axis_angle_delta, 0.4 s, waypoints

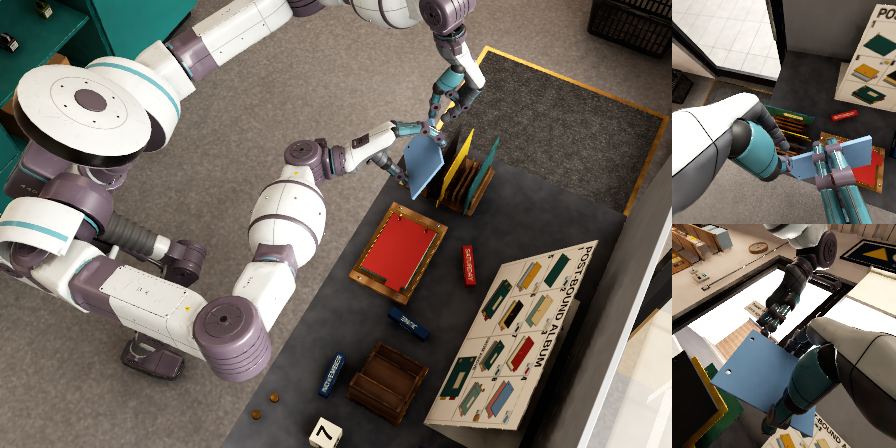R 783 201 1096, 87 12 -48, 41 40 82, 110, tips 21 -10 153, 30 120 154, 6 121 154. L 804 294 1143, -34 -42 -84, -80 -34 49, 1, tips 21 -43 153, 25 -73 155, 9 -56 80. Base. Camera 845 -683 2372, -14 47 -87, 97 25 -1

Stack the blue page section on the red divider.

right position: -0.5 -2.2 -3.0; rotation: 0.19 0.84 -0.52 14.5; gripper: 9.5; thumb: 0.0 1.3 0.3; index: 0.0 -0.8 0.1; middle: 0.0 -0.5 0.0
left position: 2.4 2.7 -2.0; rotation: 0.44 -0.63 -0.64 15.0; gripper: 0.1; thumb: 0.0 0.1 0.1; index: -0.1 0.0 0.0; middle: 0.0 0.2 1.2
base: 0.0 0.0 0.0
